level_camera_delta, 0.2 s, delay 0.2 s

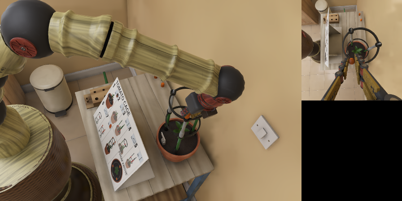R 156 687 438, -12 94 32, 94 0 34, 19. Base. Camera 1838, 3 82 57, 100 -4 0

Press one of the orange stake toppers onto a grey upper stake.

R500517499500500500481 B500500500
